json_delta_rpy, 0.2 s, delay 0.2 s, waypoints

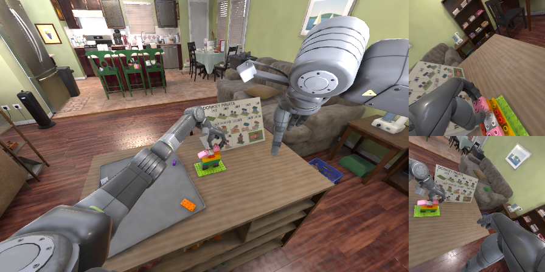R 437 7 427, 0 0 -100, 100 0 0, 96, tips 15 -12 123, 21 106 124, 4 106 125, -13 107 122, -28 104 102. L 651 246 147, 0 -1 -100, -69 73 -1, 27, tips 15 -25 124, 24 -66 125, 7 -67 125, -10 -43 56, -22 -42 51. Base. Camera 74 39 660, 73 35 -59, 43 -90 0

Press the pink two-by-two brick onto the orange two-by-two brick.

{"right": {"position": {"x": -0.1, "y": 0.1, "z": 0.0}}, "left": {"position": {"x": -0.5, "y": 0.3, "z": -2.2}, "grip": 0.12, "thumb": {"thumb_x": 1.1, "thumb_y": -16.5, "thumb_z": -3.8}, "index": {"index_x": -1.2, "index_y": 8.7, "index_z": -2.2}, "middle": {"middle_x": -0.6, "middle_y": 7.1, "middle_z": -2.8}, "ring": {"ring_x": -0.1, "ring_y": -0.2, "ring_z": -0.1}, "little": {"little_x": 0.7, "little_y": 0.8, "little_z": 0.6}}, "base": {"forward": 0.2, "left": -0.3, "turn_left": 0.0}}
